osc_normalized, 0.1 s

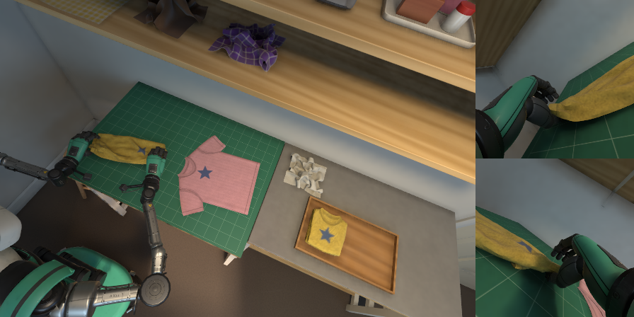R 704 -183 35, 66 27 -70, 65 25 72, 35, tips 15 22 124, 21 72 125, 4 72 125, -13 73 122, -28 74 109. L 645 93 37, 71 11 -69, -68 -15 -72, 32, tips 15 -23 125, 21 -70 125, 4 -71 125, -13 -71 122, -28 -73 109. Base. Camera 325 -625 1007, 48 9 -87, 39 -91 12

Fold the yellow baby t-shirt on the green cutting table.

[-0.010, -0.011, 0.003, -0.006, 0.005, 0.000, 0.06, 0.000, 0.000, 0.000, 0.000, 0.000, 0.000, 0.000, 0.000, 0.000, 0.000, 0.000, 0.000, 0.000, 0.000, 0.000, -0.015, 0.007, 0.000, -0.002, 0.010, 0.007, 0.05, 0.000, 0.000, 0.000, 0.000, -0.006, 0.000, 0.000, -0.007, 0.000, 0.000, -0.006, 0.000, 0.000, 0.000, 0.000, 0.000, 0.000, 0.000]
